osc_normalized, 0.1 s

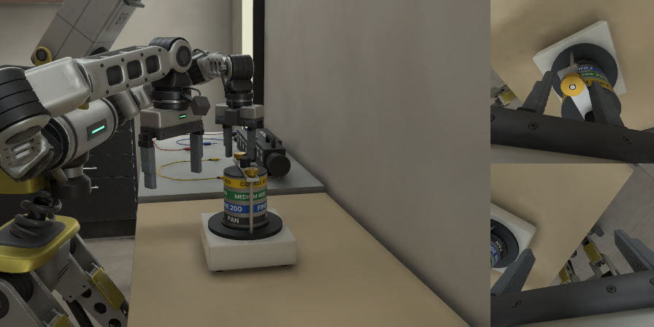R 340 -230 1053, 0 0 -100, -50 -86 0, 110. L 427 103 1011, 0 0 -100, 92 -40 1, 50. Base. Camera 537 -1068 1298, -8 96 -26, 100 8 0

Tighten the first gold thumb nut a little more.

[0.000, 0.000, 0.000, 0.000, 0.000, 0.000, -1.00, 0.000, 0.000, 0.000, 0.000, 0.000, 0.000, 0.09, 0.000, 0.000, 0.000]
